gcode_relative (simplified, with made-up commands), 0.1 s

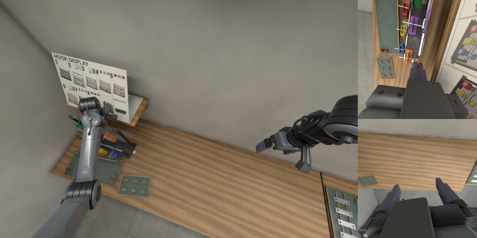R 391 -348 546, 0 0 -100, 0 -100 0, 94. L 534 458 356, -1 18 -98, 97 -24 -5, 2. Head 4 62. Camera 224 4 1066, 47 3 -88, 7 -100 0

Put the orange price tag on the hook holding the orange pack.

T2 G91 G1 X0.0 Y-0.4 Z-1.5 A0.3 B0.0 C-0.3 S0.4
